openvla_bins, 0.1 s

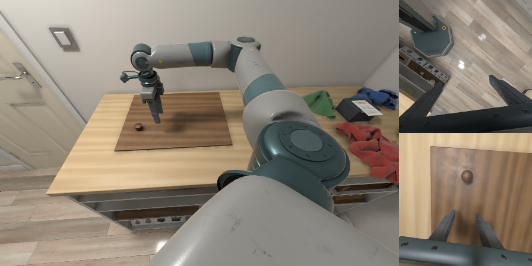R -187 -79 703, 0 66 75, 1 -75 66, 56. L -520 342 89, 0 66 75, -64 58 -51, 128. Base. Head -51 49. Camera 566, 0 -66 -75

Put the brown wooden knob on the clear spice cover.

112 131 129 128 128 128 112 128 128 128 128 128 128 255 128 128 128 128 128
